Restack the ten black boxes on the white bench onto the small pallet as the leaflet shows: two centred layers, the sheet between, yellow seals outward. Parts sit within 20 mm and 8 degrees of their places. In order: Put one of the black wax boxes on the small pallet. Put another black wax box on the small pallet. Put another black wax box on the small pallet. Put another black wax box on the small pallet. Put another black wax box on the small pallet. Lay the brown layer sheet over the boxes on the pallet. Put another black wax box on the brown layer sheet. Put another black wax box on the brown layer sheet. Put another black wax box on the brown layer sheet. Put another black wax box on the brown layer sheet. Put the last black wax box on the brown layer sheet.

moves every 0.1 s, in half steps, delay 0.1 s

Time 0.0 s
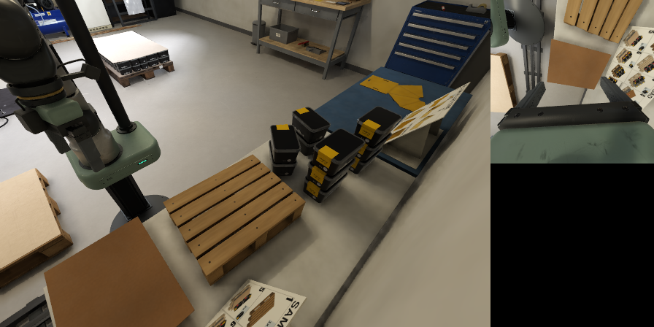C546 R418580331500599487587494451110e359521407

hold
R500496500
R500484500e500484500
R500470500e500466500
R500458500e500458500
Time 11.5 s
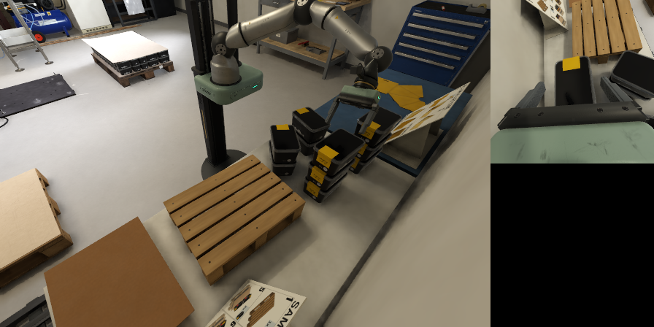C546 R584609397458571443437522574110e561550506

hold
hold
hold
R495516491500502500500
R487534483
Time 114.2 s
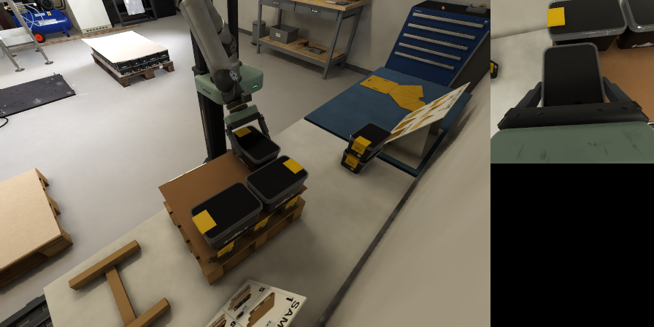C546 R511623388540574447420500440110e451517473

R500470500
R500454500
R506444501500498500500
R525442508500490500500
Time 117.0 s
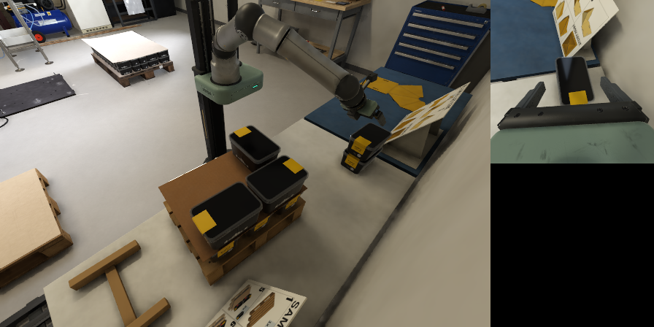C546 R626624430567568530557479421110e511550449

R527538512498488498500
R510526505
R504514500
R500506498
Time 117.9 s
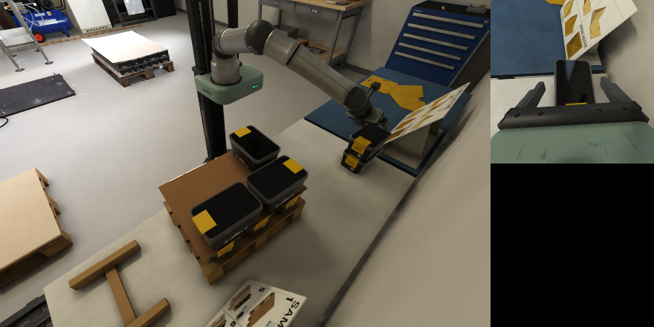C546 R630631432566567533561477424110e516558448

R524544506
R518544500
R515536493502500502500
R513524489506500505500
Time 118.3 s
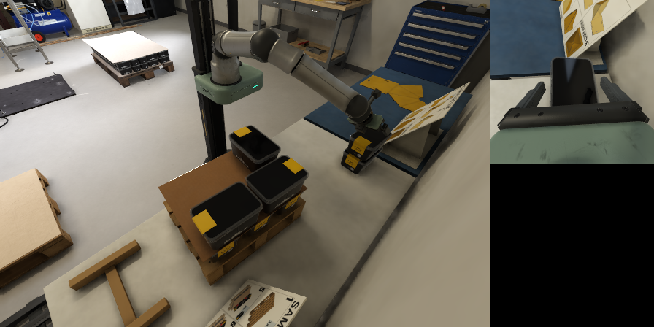C546 R635640433566567534561478424110e521566448

R507520491511500509500
R505522494517500514500
R504528496519500516500
R502528498519500514500
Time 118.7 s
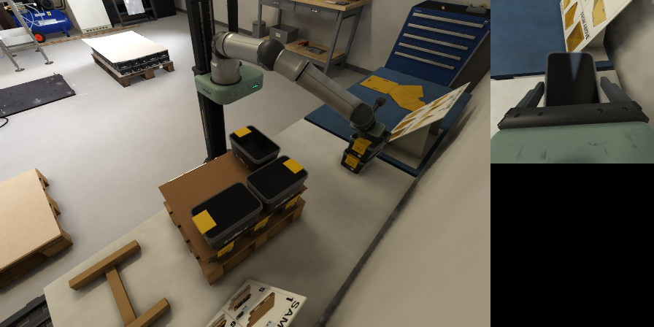C546 R636645431560569541563491423110e529575450

R502518500511500509500
hold
hold
R500500500500500498480
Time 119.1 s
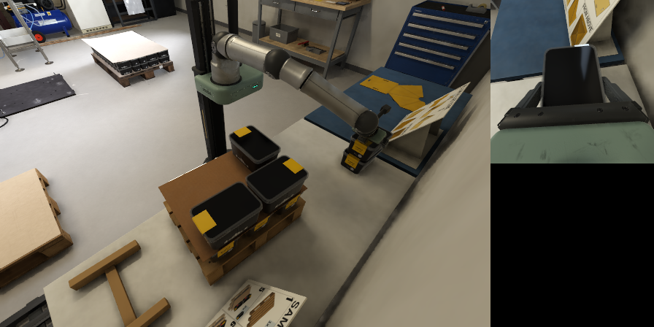C546 R637648431556569546563501423110e532579451

hold
hold
hold
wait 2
R498484498500502500500
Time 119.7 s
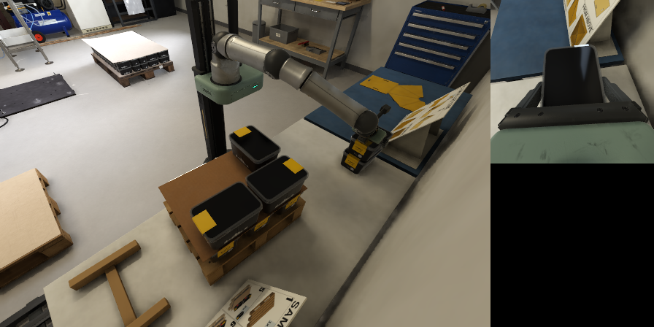C546 R637648431556569546563500423109e532579451

R492466495
R471438487500510498500
R448422477500516498500
R427420467500522500500
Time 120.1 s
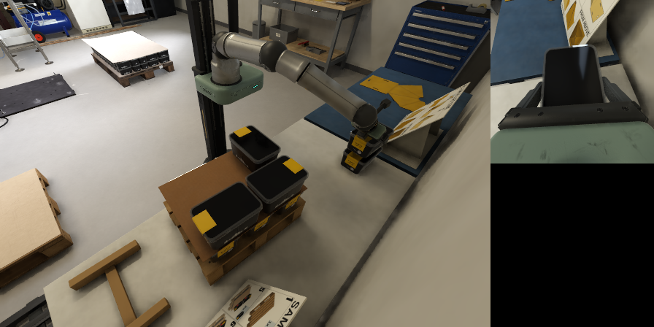C546 R630637428559569542557500418109e523566448

R419430467500524500500
R413440466500526500500
R411442462500528500500
R411444462500528498500
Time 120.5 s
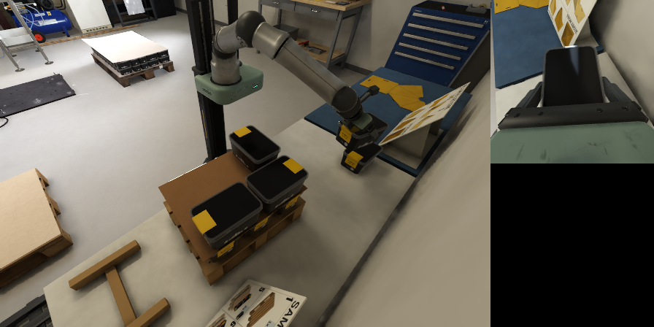C546 R612624420567569528539500408109e502546447

R409444464500526498500
R409446464502526500500
R411444464502526500500
R411446462500526500500
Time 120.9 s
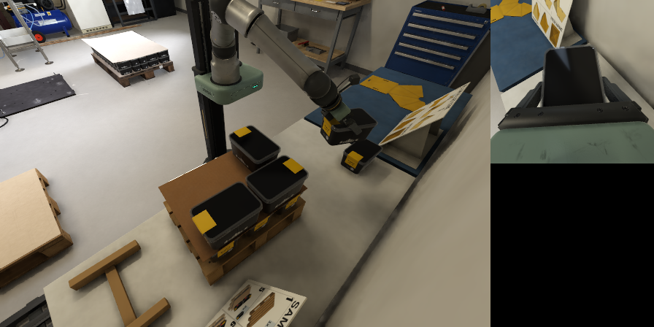C546 R592612412571569514518500402109e485532453

R409446462500528500500
R409446464500528500500
R409444462500526500500
R409446462500526500500
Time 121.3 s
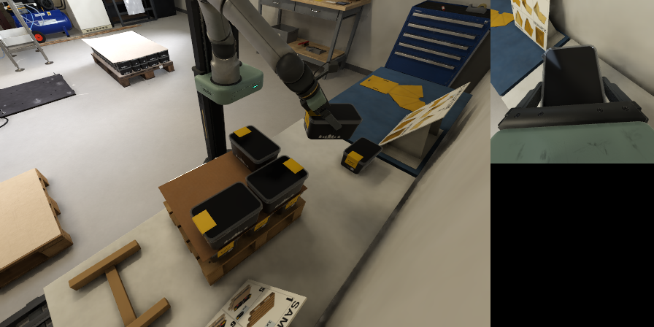C546 R571601403572569498497500400109e472521463

R407450462500528498500
R403462461500530498500
R399478459500530500500
R397490459500530500500
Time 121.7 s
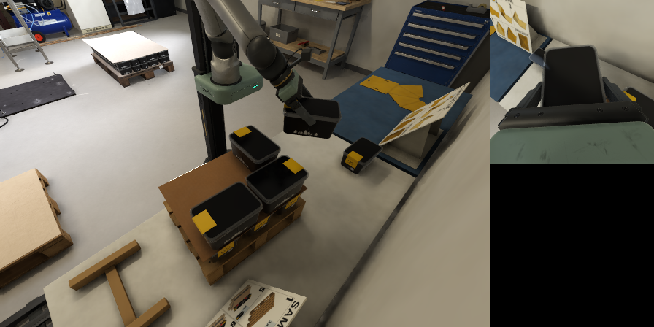C546 R550593394570569481474500403109e463514473

R395494458500532500500
R393498458500532500500
R395496458500530500500
R393498458500532500500
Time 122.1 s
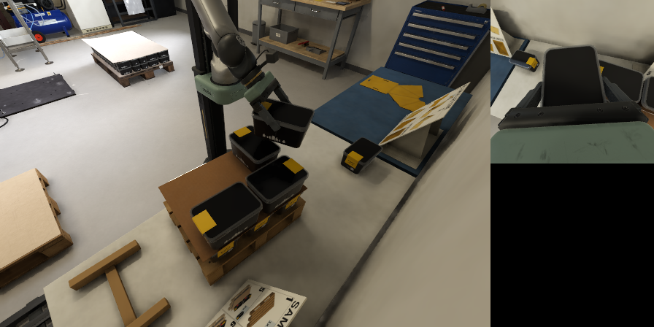C546 R523593384562569463449500414109e456511479

R393496458498532500500
R393496460498530500500
R393500460500530500500
R399514461500530498500
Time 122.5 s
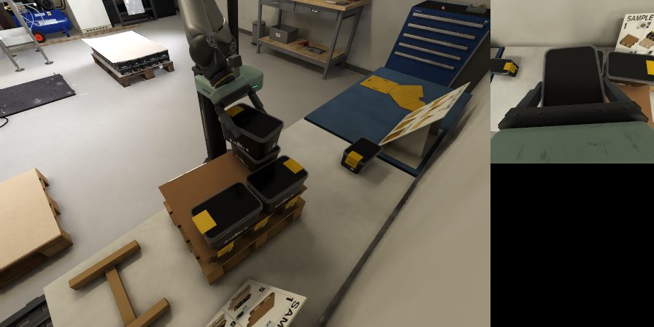C546 R502593376553569451432500427109e452510482

R407532464500528498500
R432560476500520500500
R461578488498512500500
R482568496498506500500
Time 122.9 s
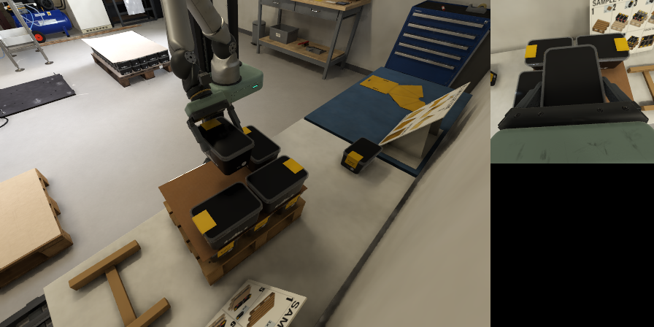C546 R487606370544569443421500439109e443517478

R494540499500502500500
R500516502
hold
R500498502
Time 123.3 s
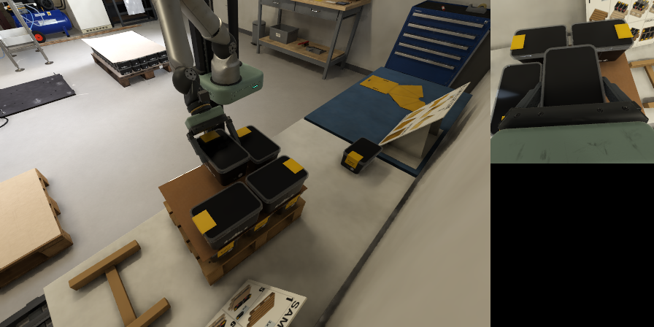C546 R486612369544569442420500440109e441520475

hold
hold
hold
R500510502
R500528502
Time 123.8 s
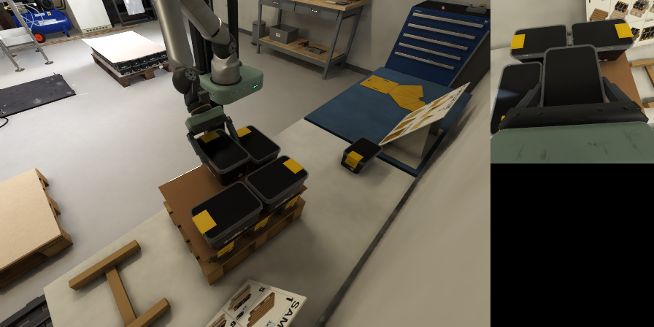C546 R486612369544569442420500440109e440521474

R498538502
R500536502
R500526500
R498518500
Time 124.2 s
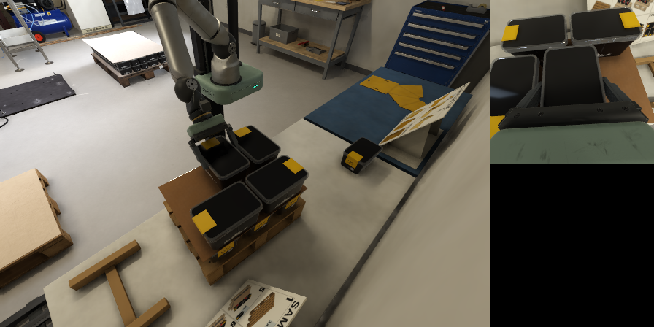C546 R486621369544569442420500440109e436526471

R498506502
hold
hold
R502502500500500500510
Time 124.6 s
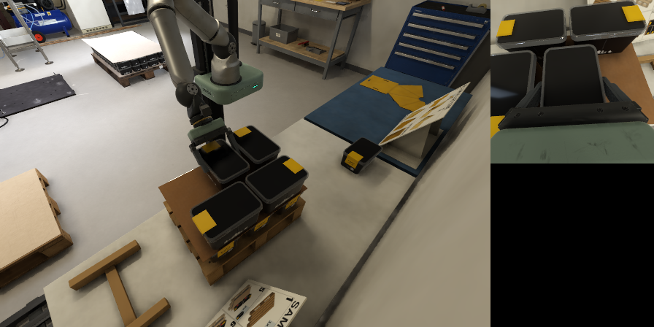C546 R486623369544569442420500440109e435527471

hold
R500502500
hold
hold
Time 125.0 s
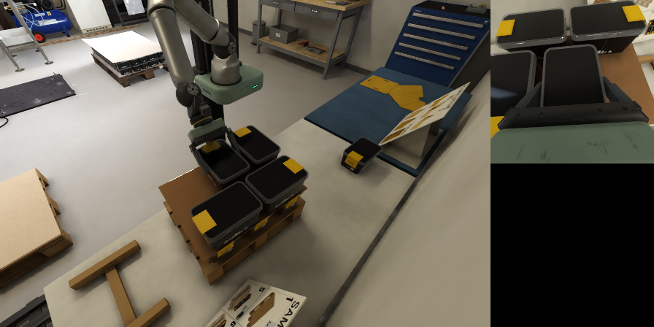C546 R486623369544569442420500440110e435527470

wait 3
R500486500
R500470500
R500454500
R504444502500498500500e536460523
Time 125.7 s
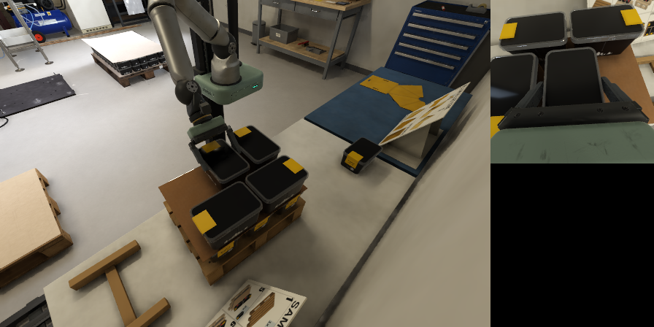C546 R486619369544569442420500440110e438523473

R525440510500492502500
R552442521498484502500
R576462531498476502500
R593484538498472504500
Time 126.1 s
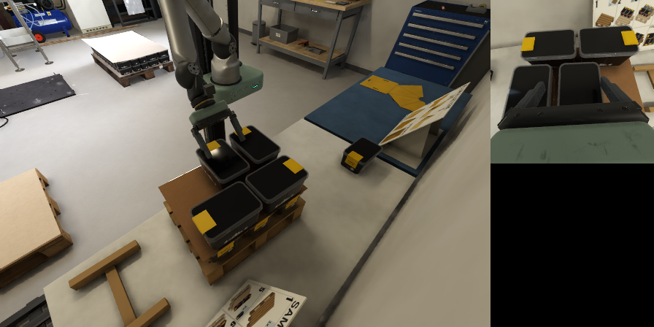C546 R494606373548569446426499433110e446516478

R603498539498468504500
R601502541496468502500
R599506541496468502500
R601506543496468502500
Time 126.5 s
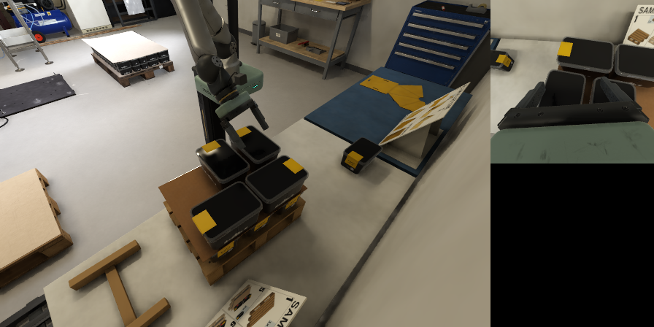C546 R516605382558569457444495417110e450516475

R601508543496468502500
R599508543496468502500
R599514541498468502500
R597518541496468502500
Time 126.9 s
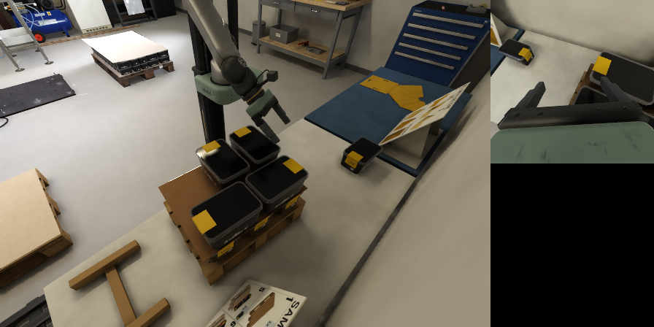C546 R541608393567569472469492405110e455519469

R595520541496470500500
R595524541496470500500
R595528541496470502500
R593530540496470500500e552528462
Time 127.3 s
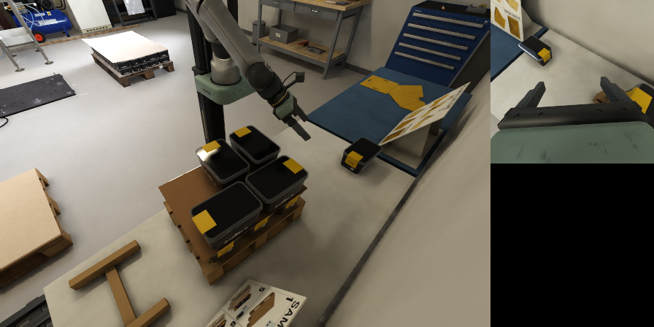C546 R560613401571569485490489401110e464524461

R591534542496470500500e552534462
R591538540496470500500e554540461
R591540540496472500500
R589540540496472500500
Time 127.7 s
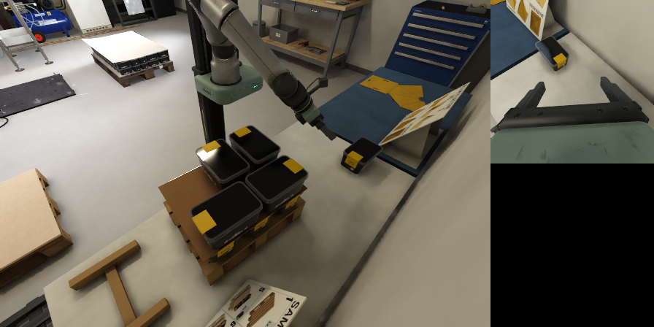C546 R581620410573568500513486402110e477533452

R589540540496470498500
R589538540496470498500
R589538540496472500500
R589538540496472500500
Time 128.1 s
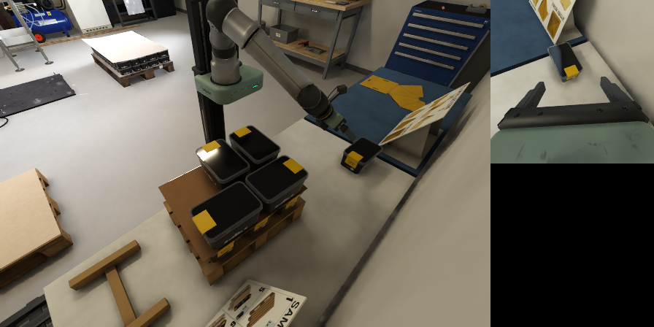C546 R601629419572568515535483408110e492544446

R589540540496472498500
R585544538496472498500
R581550535496474498500
R571556533496476498500
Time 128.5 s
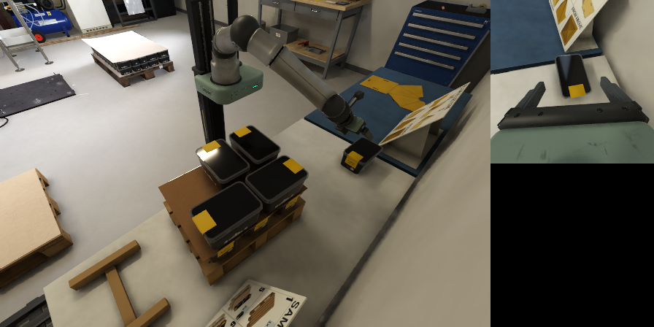C546 R620639428568568528554480419110e510559444

R548552522498484498500
R525544512498492498500
R510530503
R504516500
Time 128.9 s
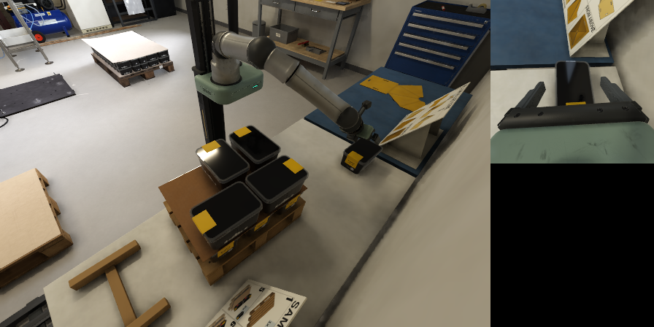C546 R629650432565567535563478425110e518570445

hold
hold
R500500500
hold
R502502502
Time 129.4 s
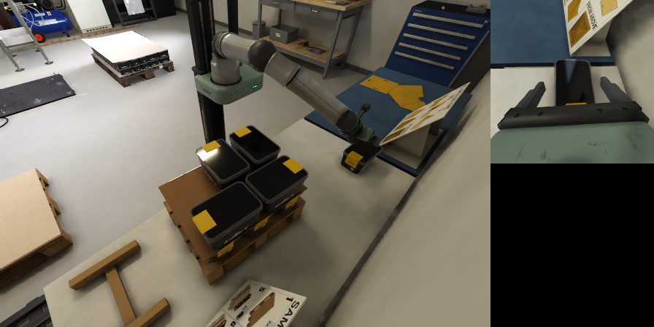C546 R630651432566567534562477425110e518570445

R512516505
R521532508
R524544504
R520546500
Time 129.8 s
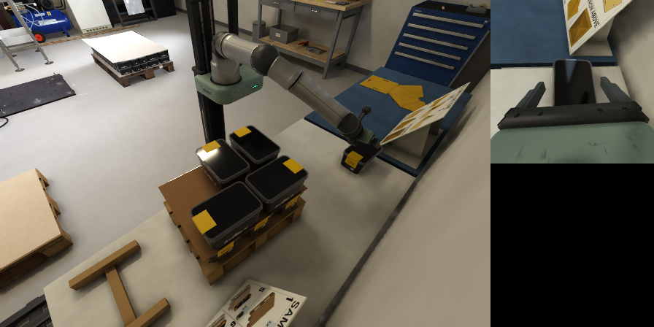C546 R634657433565567535563477425110e522576445

R515536493502500502500
R511524491506500505500
R507520491511500509500
R505524492517500514500
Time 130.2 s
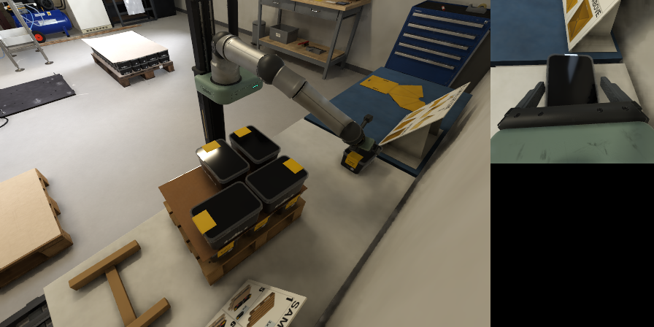C546 R636664432563568538564484425110e528584448

R505526494519502516500
R504528498517502516500
R502518500509500509500
R502508500
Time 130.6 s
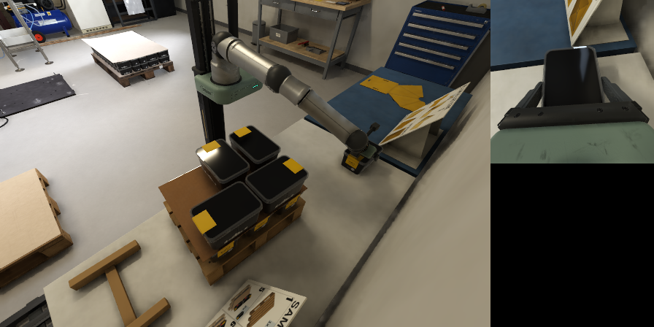C546 R636669431555569547565501424110e536596454

hold
hold
hold
R500500498500500500480
hold
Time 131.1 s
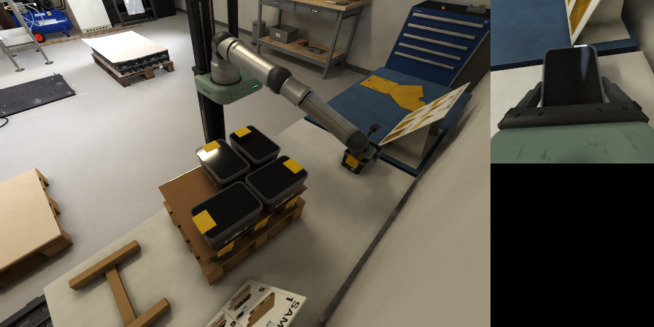C546 R636669431555569547564500423110e536596454

hold
R500500500
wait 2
R498486500
R494466497500502500500
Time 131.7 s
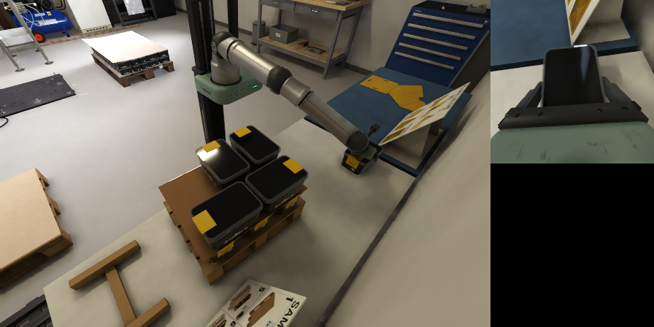C546 R636668431555569547564500424109e535595453

R479438488500508498500
R456418478500512498500
R438414470500514500500
R431418468500516500500
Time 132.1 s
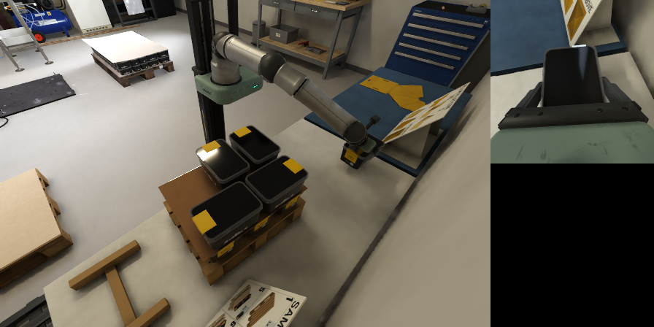C546 R628653427559569541558500418109e523576446

R427424467502520500500
R425428465502520500500
R425430465500520498500
R423432463500520498500
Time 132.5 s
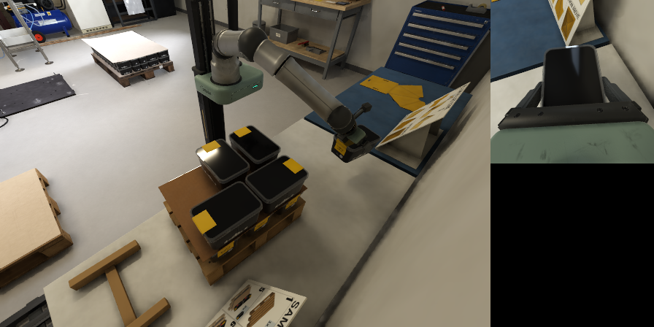C546 R612638419565569531544500410109e505557444

R421432463500520500500
R423432463500520500500e436432518
R425432465502518500500e440438523
R423432465500520500500e440442525
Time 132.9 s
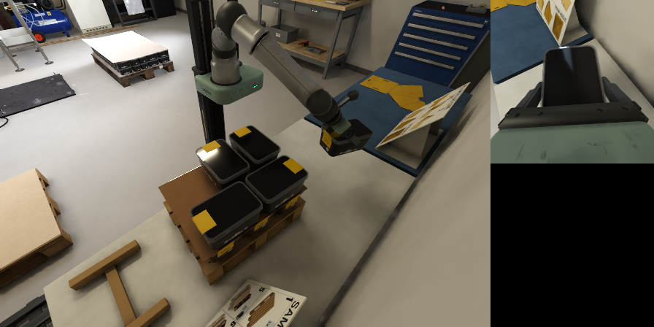C546 R594623411569569521529500404109e489542447

R423432463500520498500e439444531
R423432465500520498500
R423434463500520500500
R421432463500520500500
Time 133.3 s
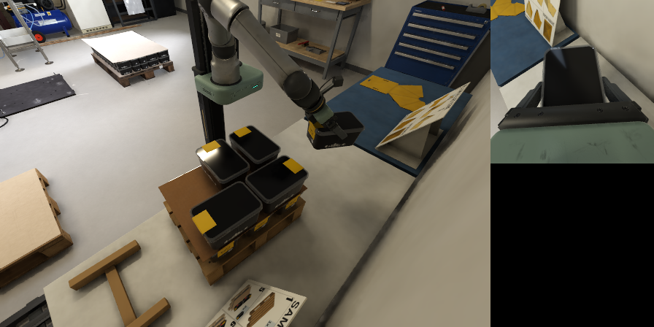C546 R577609403572569510513500401109e477529455

R421434463500520500500
R421436463500520500500
R419444463500522498500
R413456460500524498500
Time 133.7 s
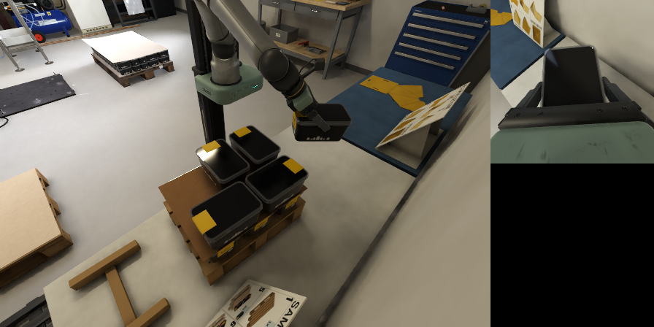C546 R559596394572569498497500400109e468520464

R407474458500524500500
R404490455500524500500
R402496455500526500500
R400498455500526500500
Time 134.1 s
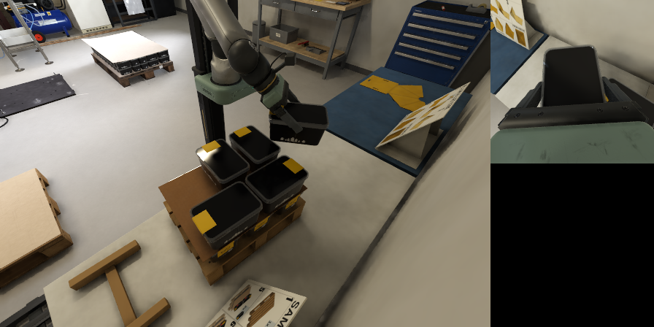C546 R538593384570569484477500403109e460517469

R400496455498526500500
R400496455498526500500
R400496455500526500500
R400496455500526498500
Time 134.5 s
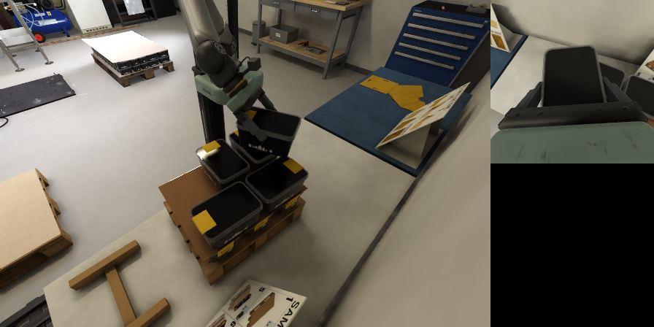C546 R515593374565569470458500409109e453517472

R397498457500526498500
R397498457500526500500
R399496457500526500500
R399496457498526500500
